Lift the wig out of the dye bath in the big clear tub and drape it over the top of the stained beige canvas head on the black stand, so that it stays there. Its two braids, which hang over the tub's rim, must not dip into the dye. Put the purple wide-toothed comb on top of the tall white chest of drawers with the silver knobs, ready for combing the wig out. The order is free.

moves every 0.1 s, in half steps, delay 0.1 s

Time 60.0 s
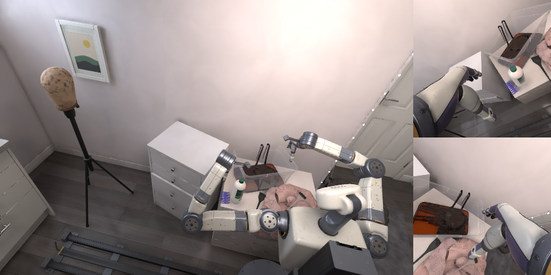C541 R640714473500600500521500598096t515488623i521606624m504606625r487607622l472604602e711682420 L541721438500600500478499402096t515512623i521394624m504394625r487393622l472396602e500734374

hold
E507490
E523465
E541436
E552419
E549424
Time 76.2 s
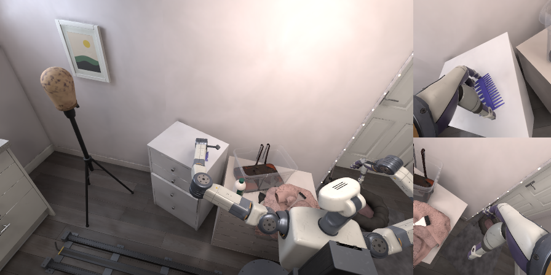C541 R723713439500600500521500598096t515488623i521606624m504606625r487607622l472604602e775705368 L514768512500600499488499401064t515508624i516402626m506455563r490458557l478459551e508711407

L480540528
L490524515
hold
hold
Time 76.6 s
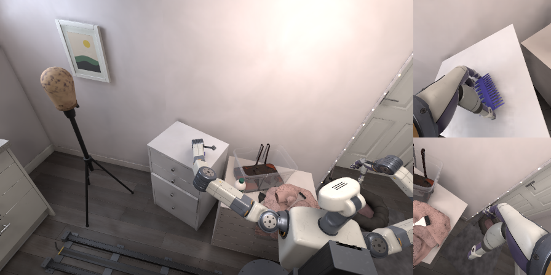C541 R723714439500600500521500598096t515488623i521606624m504606625r487607622l472604602e775705368 L510775518500600499487499401064t515508624i516402626m506455563r490458557l478459551e512711415

hold
hold
L498506499
L498510499
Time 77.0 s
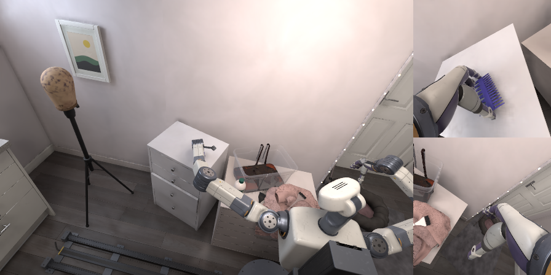C541 R723713439500600500521500598096t515488623i521606624m504606625r487607622l472604602e775705368 L510775518500600500487500401064t515508624i516402626m506455563r490458557l478459551e512711415

L500512500
L500512500
L500512500t502491502i499510501r500499499
L500514500
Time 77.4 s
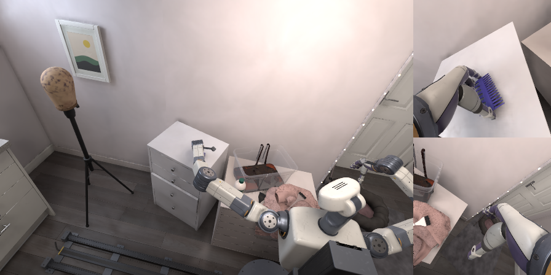C541 R723713439500600500521500598096t515488623i521606624m504606625r487607622l472604602e775705368 L510777518500600500487500401064t515508624i516402626m506455563r490458557l478459551e512711415

L500500500
hold
hold
Lt499490502
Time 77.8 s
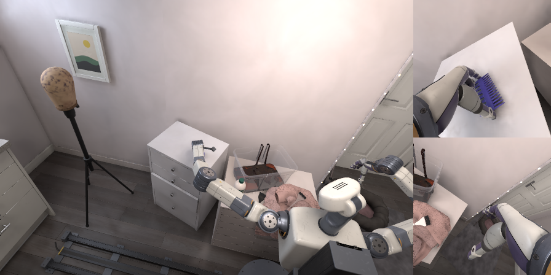C541 R724714439500600500521500598096t515488623i521606624m504606625r487607622l472604602e775705368 L510777518500600500487500401064t517508624i514403625m506455563r490457556l478459551e512711415

hold
hold
Lt499495501i500505501
Lt501500500i500501500
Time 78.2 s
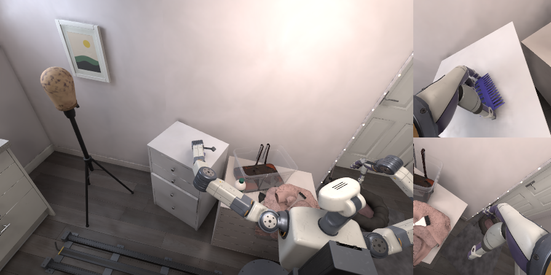C541 R724713439500600500521500598096t515488623i521606624m504606625r487607622l472604602e775705368 L510777518500600500487500401064t516508624i514403625m506455563r490457556l478459551e512711415

Lt501502499i500498500
Lt501504499i500496500
Lt500503499i501492498m500501503r500501502l500501501
Lt499502500i501492498m500501506r500503503l501503503
Li501496499m500502507r500502506l501502505
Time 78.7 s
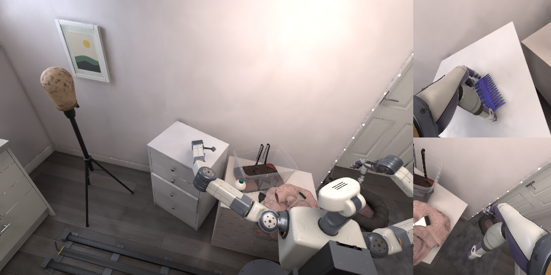C541 R723713439500600500521500598096t515488623i521606624m504606625r487607622l472604602e775705368 L510777518500600500487500401071t517512623i514397625m506455564r490457556l478459551e512711415

Lt499500500i500497499m500501507r500501504
Lm500500505
Lr500500502l500499503
Li500501500m500500502r500500502l500500504
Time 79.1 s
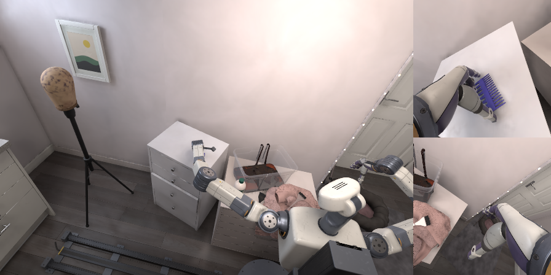C541 R723713439500600500521500598096t515488623i521606624m504606625r487607622l472604602e775705368 L510777518500600500487500401072t516512623i515394623m506457571r490459561l479461556e512711415

Lr500500502
Lm500500501r500500502
Lr500500502
L500492500r500500502
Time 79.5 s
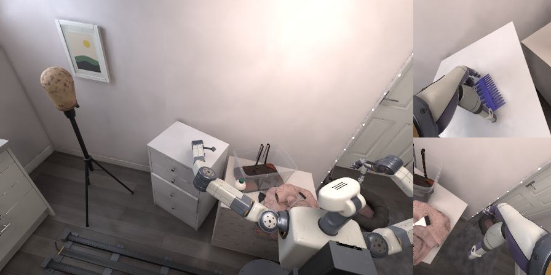C541 R723713439500600500521500598096t515488623i521606624m504606625r487607622l472604602e775705368 L510777518500600500487500401072t515513623i515395623m506457574r490459564l478461560e512711415

L500480500
L501464498
L501448498
L498430499
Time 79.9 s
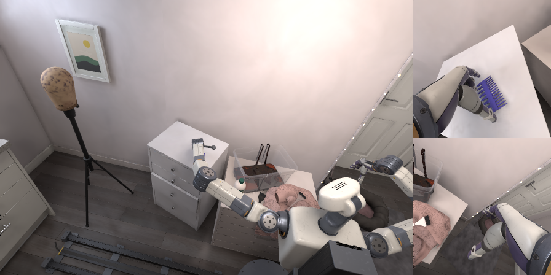C541 R723714439500600500521500598096t515488623i521606624m504606625r487607622l472604602e775705368 L510774518500600500487500401072t515513623i515395623m506456574r490460566l478461560e512710414

L499412502
L500412500
L500426500
L500454500
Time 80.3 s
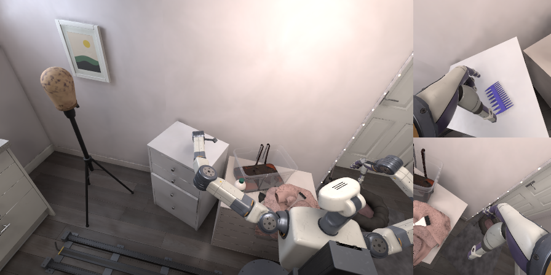C541 R723713439500600500521500598096t515488623i521606624m504606625r487607622l472604602e775705368 L510758518500600500487500401072t515513623i515395623m506456574r490460566l478461560e512706413

L500478500
hold
hold
L500502500
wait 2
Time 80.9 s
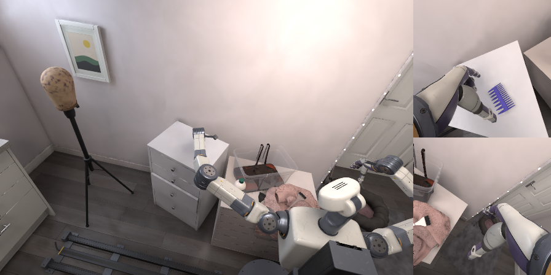C541 R723713439500600500521500598096t515488623i521606624m504606625r487607622l472604602e775705368 L510752518500600500487500401072t515513623i515395623m506456574r490460566l478461560e513704413

R500496500 L500496500
R500482500e500482500 L500482500e500482500
R500464500e500464500 L500464500e500464500
R500450500e500452500 L500450500e500452500
R501450498e499452502 L501450498e500452500
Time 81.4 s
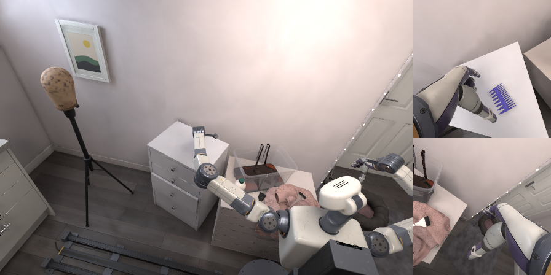C541 R723710439500600500521500598096t515488623i521606624m504606625r487607622l472604602e775701368 L510749518500600500487500401072t515513623i515395623m506456574r490460566l478461560e513701413

R500456500e500454500 L500456500e500454500
R499470502e501464498 L500470500e500464500
hold
L500498500
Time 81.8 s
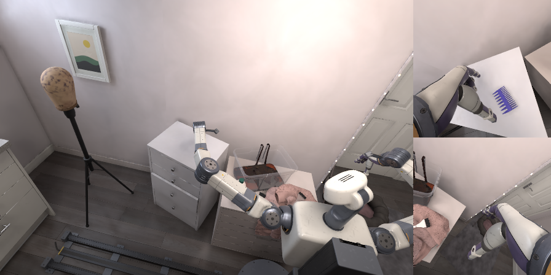C541 R723701439500600500521500598096t515488623i521606624m504606625r487607622l472604602e775693368 L510740518500600500487500401072t515513623i515395623m506456574r490460566l478461560e513692413

R500500500
hold
hold
hold
hold
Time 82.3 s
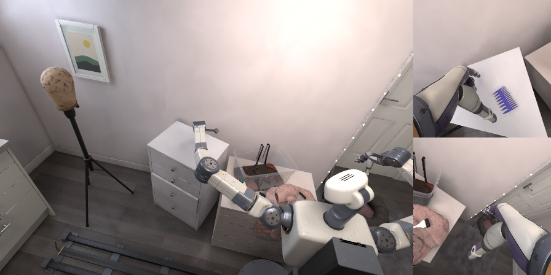C541 R723701439500600500521500598096t515488623i521606624m504606625r487607622l472604602e775692368 L510740518500600500487500401072t515513623i515395623m506456574r490460566l478461560e513692413

L496498498
L494496494501498498500
L489496492
L486496488502498496500
L484494487502498496500e492498485
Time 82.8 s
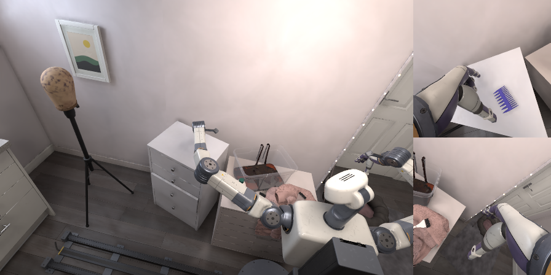C541 R723701439500600500521500598096t515488623i521606624m504606625r487607622l472604602e775692368 L509739517500600500488500401072t515513623i515395623m506456574r490460566l478461560e512692412

L482494483503496495500e490498481
L481494481501496494500e490500481
L476496476501496494500e487508477
L476496476502496492500e486508475
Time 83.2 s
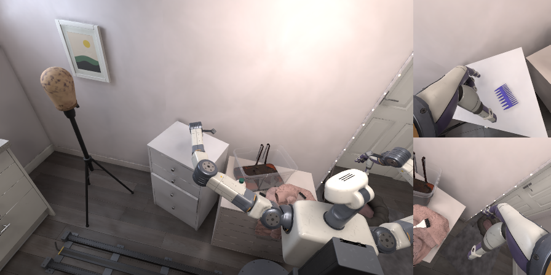C541 R723701439500600500521500598096t515488623i521606624m504606625r487607622l472604602e775692368 L505738514504600501490502400072t515513623i515395623m506456574r490460566l478461560e510692408

L477498474503496490500e486512472
L480502474504496488500e484516471
L483506473504498488500e484520471
L486508472503498486500e485520474
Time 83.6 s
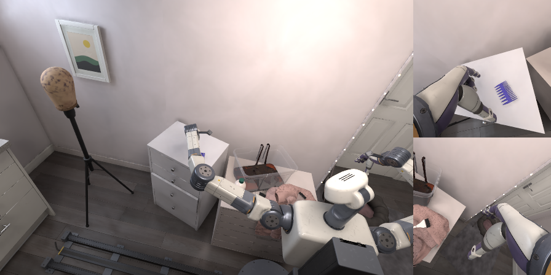C541 R723701439500600500521500598096t515488623i521606624m504606625r487607622l472604602e775692368 L501738509510599504493504400072t515513623i515395623m506456574r490460566l478461560e508695403

L489512474502500483500e487526473
L497516476502500483500e487534473
L504520480503502481500e488536480
L514522482504504480500e490538481
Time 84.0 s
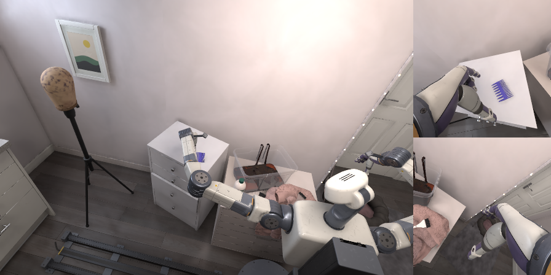C541 R723701439500600500521500598096t515488623i521606624m504606625r487607622l472604602e775692368 L499740505519598506494507400072t515513623i515395623m506456574r490460566l478461560e505700398

L524522488504506480500e492542485
L535524494505508478500e495544493
L544524499505510478500e495546497
Re499500502 L554524504505512478500e499548502
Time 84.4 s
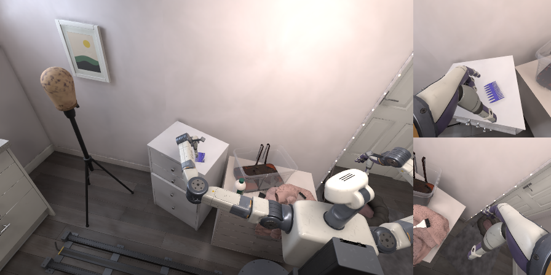C541 R723701439500600500521500598096t515488623i521606624m504606625r487607622l472604602e775692368 L504744502534594508492511401072t515513623i515395623m506456574r490460566l478461560e503708395

R500498500 L567518511507514479500e502548508
L578520515505518478500e508548520
L593518520505522478500e513550527
L603520523506524480500e515546535
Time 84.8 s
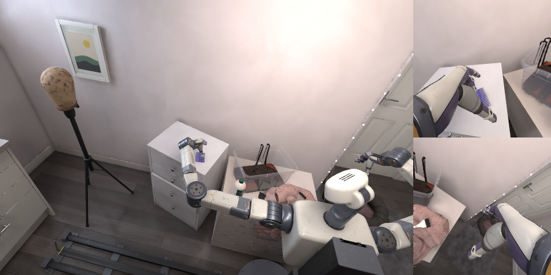C541 R723701439500600500521500598096t515488623i521606624m504606625r487607622l472604602e775692368 L517748503548588507485516402072t515513623i515395623m506456574r490460566l478461560e503717397

L613518526507526483500e519542540
L622516527507530483500e525536547
L632512525507532488500e529530556
L640506523507534490500e531522560
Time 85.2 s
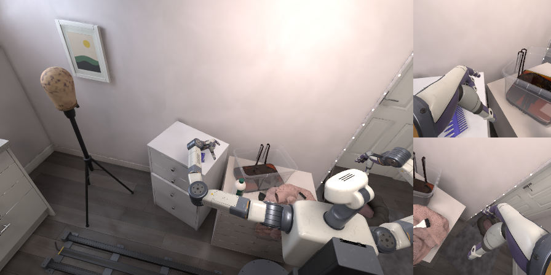C541 R723701439500600500521500598096t515488623i521606624m504606625r487607622l472604602e775692368 L539752507559581501470523407072t515513623i515395623m506456574r490460566l478461560e507725404

L646500519508536493500e536514565
L645494516508536498500e539506566
L646490512509538500500e545498569
L644488507512538504500e546488567
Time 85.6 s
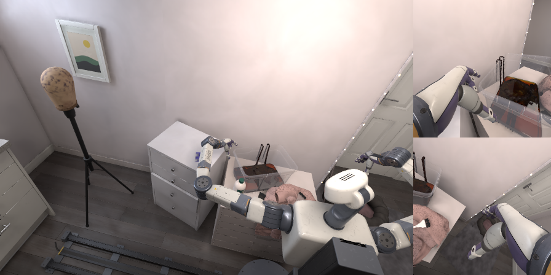C541 R723701439500600500521500598096t515488623i521606624m504606625r487607622l472604602e775692368 L567752511562578490450529418072t515513623i515395623m506456574r490460566l478461560e514729417

L640486500512538507500e547476566
L632484496512536511500e546468559
L623484491513534514500e549462560
L612486490516534517500e549452553
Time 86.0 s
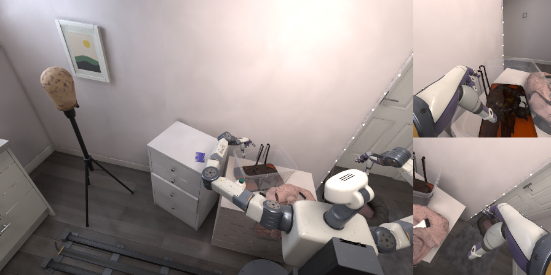C541 R723701439500600500521500598096t515488623i521606624m504606625r487607622l472604602e775692368 L595750511554582481430532436072t515513623i515395623m506456574r490460566l478461560e524725430

L600486488516532517500e546448545
L588486488516528520500e545444542
Re499502502 L575486488516526520500e545442535
L563486488516524522500e545438531
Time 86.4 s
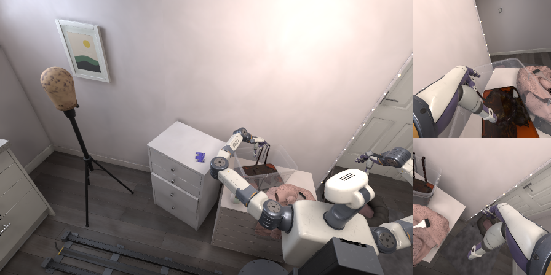C541 R723701439500600500521500598096t515488623i521606624m504606625r487607622l472604602e775692368 L612748508541589479416529454072t515513623i515395623m506456574r490460566l478461560e533715440

L551484489516522522500e541438524
L541486490516520522500e538440518
L532486492516518520500e534444513
L523486494515514519500e531446510
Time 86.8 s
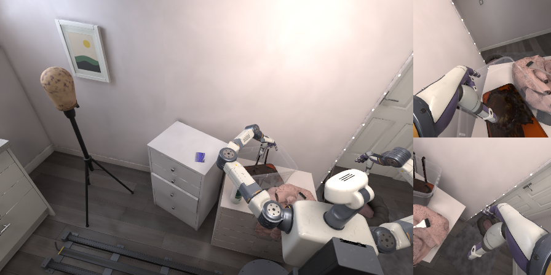C541 R723701439500600500521500598096t515488623i521606624m504606625r487607622l472604602e775692368 L624745506523596485405518473072t515513623i515395623m506456574r490460566l478461560e541703445

L515488497513512518500e528450506
L510488498511510517500e526450502
L504488500511510517500e526456502
L504488502510508515500e521464500
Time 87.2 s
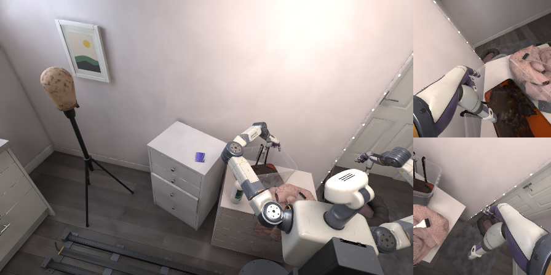C541 R723701439500600500521500598096t515488623i521606624m504606625r487607622l472604602e775692368 L627743506509599492402508483072t515513623i515395623m506456574r490460566l478461560e547693446

L501490503510506512500e517468498
L499492502506504510500e514474499
L498492499505502507500e508480498
L500494500503502504500e505488498
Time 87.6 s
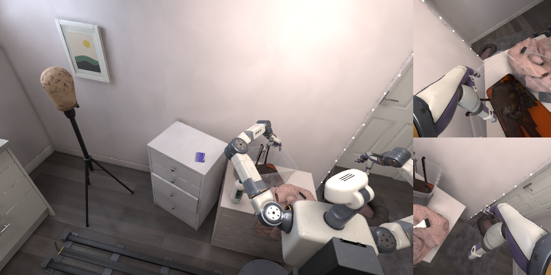C541 R724701439500600500521500598096t515488623i521606624m504606625r487607622l472604602e775692368 L627741506500600498401500488072t515513623i515395623m506456574r490460566l478461560e551686446

L500498500
hold
hold
L504530502502500501500t500492502i500515502e500522509
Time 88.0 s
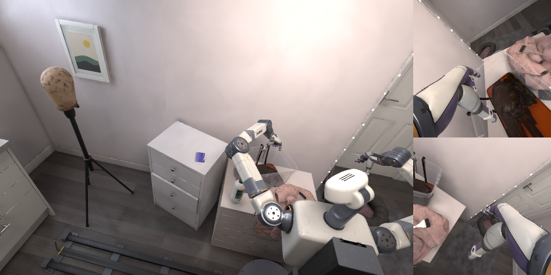C541 R723701439500600500521500598096t515488623i521606624m504606625r487607622l472604602e775692368 L627740506499600499401499489072t515513623i515395623m506456574r490460566l478461560e551685445

L510560503t500488502i500519502e500540513
L514594503499502502500e506554519
L515606506t500489500i500512500e513548518
L516616504500502500500t499491499i500505500e516554520
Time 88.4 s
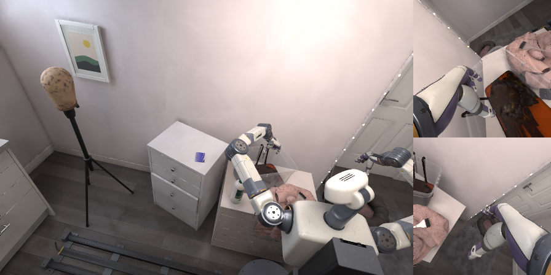C541 R723701439500600500521500598096t515488623i521606624m504606625r487607622l472604602e775692368 L628747507498600500401498489055t516504625i515410625m506456574r490460566l478461560e552691448

L516616504t499491499i500505500e519556519
L512616502502502501500t500490500i500504500e518558517
L506616501t500494500i500509499m500500499l501500499e516560513
L502616501i500502500m499500500l501500500e515562510
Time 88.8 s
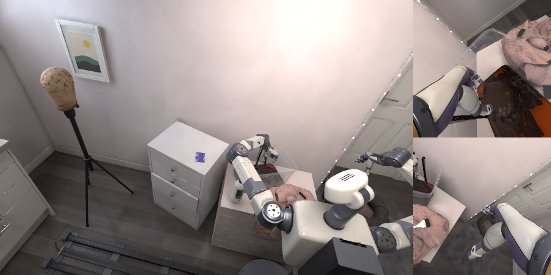C541 R723701439500600500521500598096t515488623i521606624m504606625r487607622l472604602e775692368 L632772508497600500401497490039t515491624i515419625m506456574r490460566l478461560e555702451

L500616500501500498500t500498500i500503500m499500500e516564508
L500610500t501487499i501511499m500500498r500500498l500500498e520564509
L500598500t500498500i500498500m501500500r500501500l499500500
L500574500r500500501l500500501
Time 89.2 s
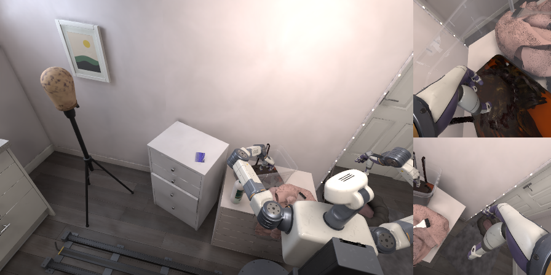C541 R723701439500600500521500598096t515488623i521606624m504606625r487607622l472604602e775693368 L632795508498600500400498491029t515485624i515425625m506456574r490460566l479461559e559714453

L500550500l500500501
L500534500t500503500
L500528500
hold
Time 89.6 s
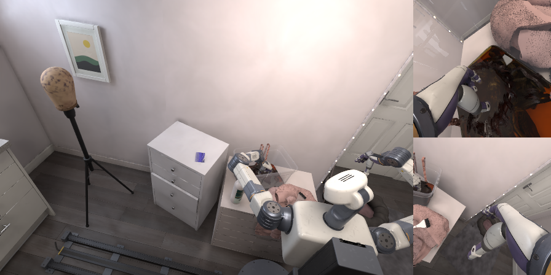C541 R723701439500600500521500598096t515488623i521606624m504606625r487607622l472604602e775693368 L632807508498600500400498491031t515485624i515421625m507456574r490460566l478461560e561722453

L500508500
hold
hold
hold
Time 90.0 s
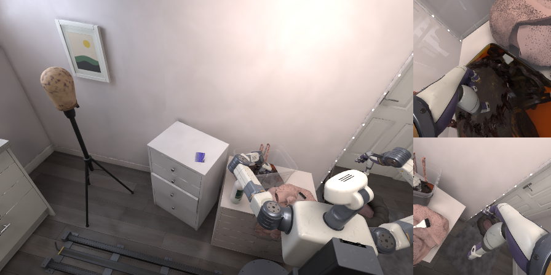C541 R723701439500600500521500598096t515488623i521606624m504606625r487607622l472604602e775693368 L632809508498600500400498491032t515485624i515421625m507456574r490460566l478461560e562724453

Lt500494500i500505500
hold
Li500505500
L500502500t500496500i500505500
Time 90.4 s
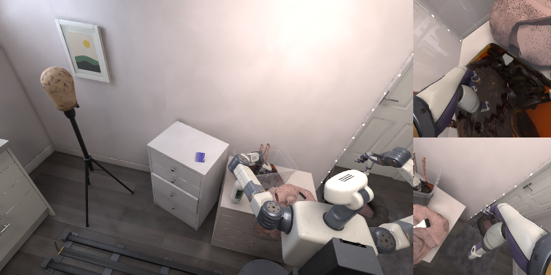C541 R723701439500600500521500598096t515488623i521606624m504606625r487607622l472604602e775693368 L632809508498600500400498491027t515482624i515424625m507456574r490460566l478461560e562724453

Lt500496500i500505500
Li500505500
Lt500496500i500505500
Lt500496500i500505500
